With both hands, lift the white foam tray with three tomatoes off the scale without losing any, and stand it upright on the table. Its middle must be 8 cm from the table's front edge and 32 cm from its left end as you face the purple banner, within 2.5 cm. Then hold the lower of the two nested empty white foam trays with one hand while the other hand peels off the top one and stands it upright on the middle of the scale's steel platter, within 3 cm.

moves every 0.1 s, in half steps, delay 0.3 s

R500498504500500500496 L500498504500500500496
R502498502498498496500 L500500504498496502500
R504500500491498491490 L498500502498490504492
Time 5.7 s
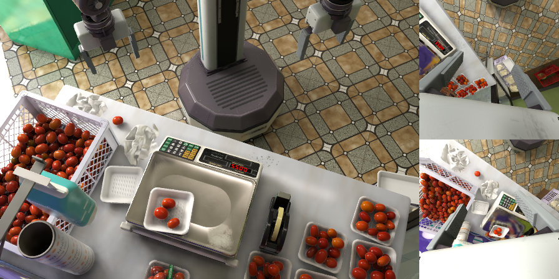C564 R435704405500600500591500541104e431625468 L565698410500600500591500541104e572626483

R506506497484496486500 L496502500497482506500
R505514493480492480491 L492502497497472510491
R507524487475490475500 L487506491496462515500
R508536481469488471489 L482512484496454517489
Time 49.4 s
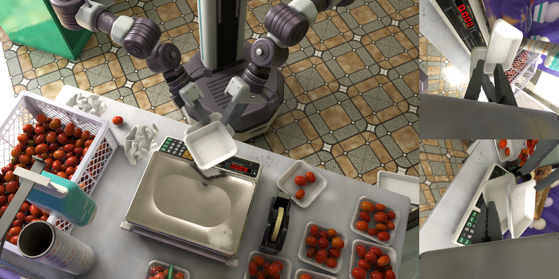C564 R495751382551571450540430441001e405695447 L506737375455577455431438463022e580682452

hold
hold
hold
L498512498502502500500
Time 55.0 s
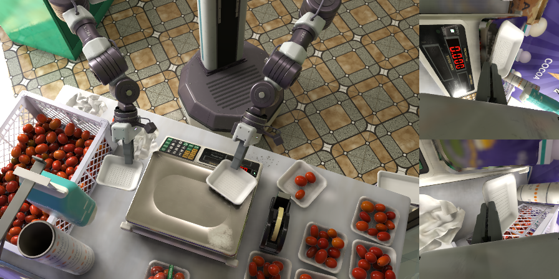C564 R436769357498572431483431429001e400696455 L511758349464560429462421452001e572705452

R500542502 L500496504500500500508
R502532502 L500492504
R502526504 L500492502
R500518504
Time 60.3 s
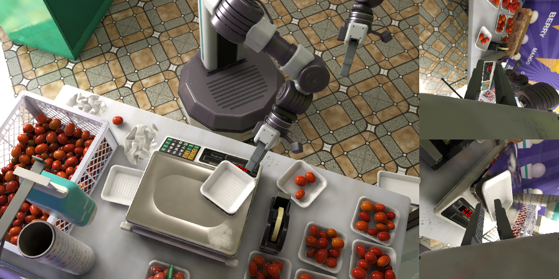C564 R521751347453565440460424449022e511674417 L587728405477561424471421446022e651690495

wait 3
R496500502 L496500500
L494500499
hold
R496498502
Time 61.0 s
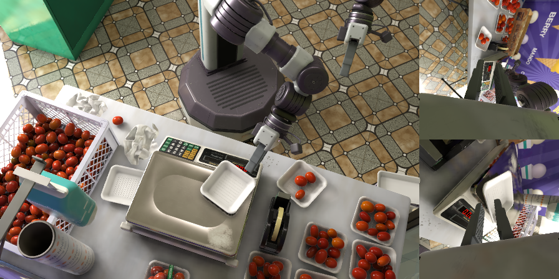C564 R521752346454565440460424448022e511675416 L587728405477561424471421446022e651690495

hold
R496498502500500500497
R491506495500500500497
R486514487500500500495
R484518486
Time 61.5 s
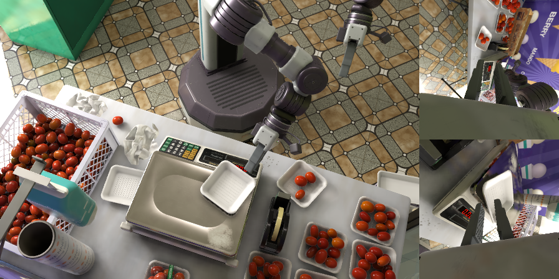C564 R520752346454565440460424448022e511675416 L586728405477561424471421446022e651690495

R486518487500500500497
R489514491
R491510495
R494504497
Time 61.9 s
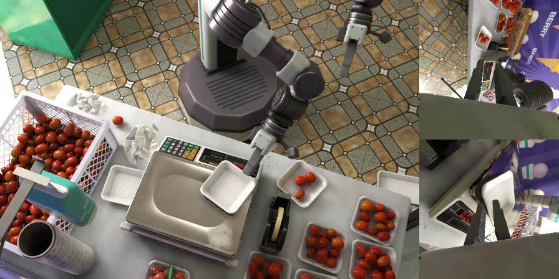C564 R518754344453565440460424448016e510677416 L586728405477561424471421446022e651690495

R496502498498500500495
hold
R498500504
R492500503
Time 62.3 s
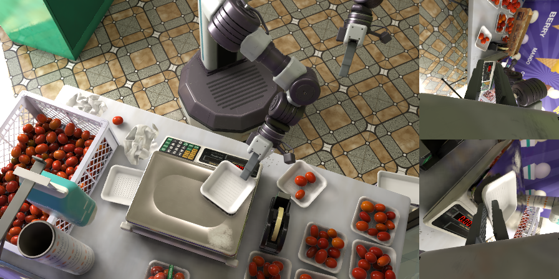C564 R517757342453565441460424448013e510679415 L586728405477561424471421446022e651690495

R484500498
R471498493
R458498489
R446498486
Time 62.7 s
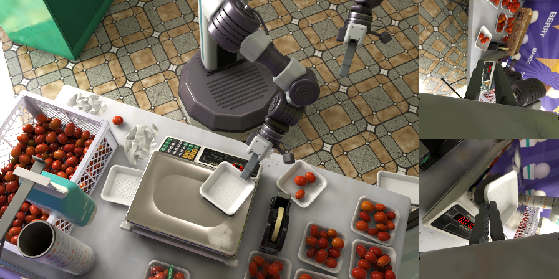C564 R516757342453565440460424449006e509679415 L586728405477561424471421446022e651690495

R438498483
R440498483
R442498482
R452498485e459506493
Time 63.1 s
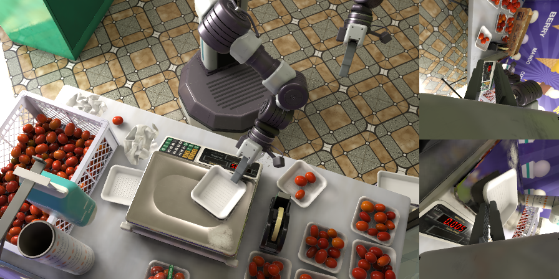C564 R508757339453565440460424449006e503678413 L586728405477561424471421446022e651690495

R463498490e465510494
R473500493
R479498496500500500507
R488496497
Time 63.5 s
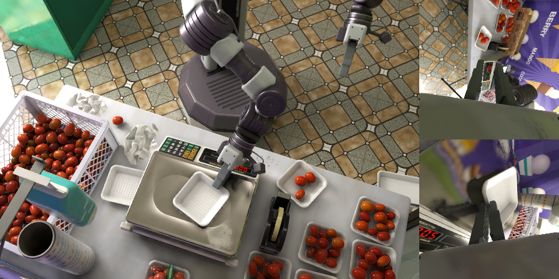C564 R496757335453565440460424449006e492677411 L586728405477561424471421446022e651690495

R494494499
hold
R498496502
hold
